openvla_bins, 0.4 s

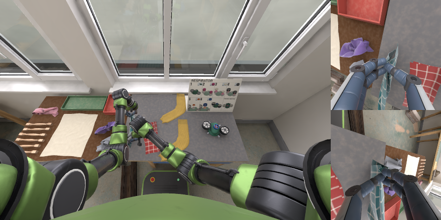R -241 210 809, -65 54 54, -72 -20 -67, 0, tips 0 -11 144, 12 0 145, -12 -2 145. L -272 36 919, -29 55 79, 95 4 32, 0, tips 0 5 145, 12 -7 146, -12 -5 146. Base. Head 0 57. Camera 1682, 0 -54 -84

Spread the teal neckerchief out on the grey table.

145 103 140 149 130 96 1 128 128 128 128 128 128 128 128 128 121 108 136 142 123 94 0 128 128 128 128 128 128 128 128 128 128 128 128 128 128
